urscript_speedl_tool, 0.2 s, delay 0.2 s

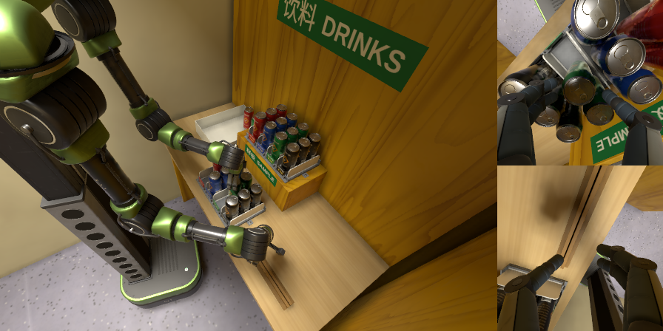R 92 880 322, 0 100 -1, -48 -1 -88, 49, tips 0 -33 145, 12 32 146, -12 33 146. L -4 846 620, 0 100 0, 21 0 98, 66, tips 0 42 145, 12 -41 147, -12 -41 146. Base. Camera 1010, 5 77 64, 100 -6 0

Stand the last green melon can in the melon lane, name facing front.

speedl(in_tool([0.000, 0.000, 0.000, 0.00, 0.00, 0.00]), a=5) # right
rq_move(155) # right
set_thumb([0.000, 0.000, 0.000]) # right
set_index([0.000, 0.000, 0.000]) # right
set_middle([0.000, 0.000, 0.000]) # right
speedl(in_tool([0.079, 0.211, -0.060, 0.00, -0.01, -0.09]), a=5) # left
rq_move(106) # left
set_thumb([0.000, 0.000, 0.000]) # left
set_index([0.000, 0.000, 0.000]) # left
set_middle([0.000, 0.000, 0.000]) # left
set_base([0.000, 0.000, 0.00])
